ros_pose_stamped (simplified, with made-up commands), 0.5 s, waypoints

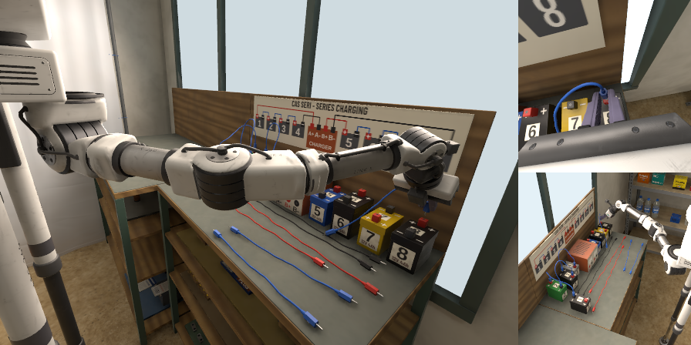R 901 -475 154, 70 0 -71, 2 -100 2, 14. Base. Camera 236 -636 410, 59 74 -33, 79 -61 4
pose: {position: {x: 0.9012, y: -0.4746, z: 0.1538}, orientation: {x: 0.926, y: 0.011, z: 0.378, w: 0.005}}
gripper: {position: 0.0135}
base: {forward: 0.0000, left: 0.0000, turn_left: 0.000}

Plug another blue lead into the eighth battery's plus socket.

pose: {position: {x: 0.9004, y: -0.4749, z: 0.1379}, orientation: {x: 0.925, y: 0.015, z: 0.379, w: 0.014}}
gripper: {position: 0.0003}
base: {forward: 0.0001, left: 0.0000, turn_left: 0.000}
